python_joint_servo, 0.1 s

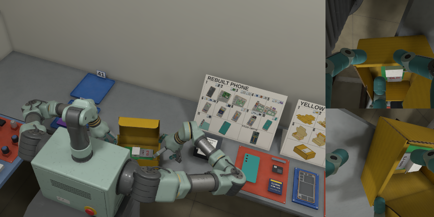R joints 57 53 -66 115 -117 84 118, 425 -155 871, 1 49 -87, -6 87 49, 90, tips 0 -53 147, 45 26 146, -47 27 146. L joints 56 40 -63 138 -144 111 94, 344 91 899, 6 -34 -94, 75 64 -18, 41, tips 0 29 147, 24 -14 146, -25 -14 146. Torso joints 360. Base. Camera -528 -425 2151, 68 20 -71, 34 -94 6
right.servo_j([0.989, 0.919, -1.147, 2.015, -2.045, 1.458, 2.058])
right.gripper.move(0.090)
right.move_thumb(0.000, -0.053, 0.147)
right.move_index(0.045, 0.026, 0.146)
right.move_middle(-0.047, 0.027, 0.146)
left.servo_j([0.980, 0.702, -1.098, 2.408, -2.517, 1.936, 1.640])
left.gripper.move(0.041)
left.move_thumb(0.000, 0.029, 0.147)
left.move_index(0.024, -0.014, 0.146)
left.move_middle(-0.025, -0.014, 0.146)
torso.move(0.360)
base.move(0.000, 0.000, 0.000)

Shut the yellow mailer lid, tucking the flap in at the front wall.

right.servo_j([0.996, 0.905, -1.165, 1.986, -2.050, 1.483, 2.061])
right.move_thumb(0.000, -0.054, 0.147)
right.move_index(0.046, 0.026, 0.146)
right.move_middle(-0.051, 0.011, 0.146)
left.servo_j([0.949, 0.654, -1.103, 2.393, -2.545, 1.953, 1.720])
left.move_thumb(0.000, 0.029, 0.146)
left.move_index(0.025, -0.014, 0.147)
left.move_middle(-0.025, -0.014, 0.147)
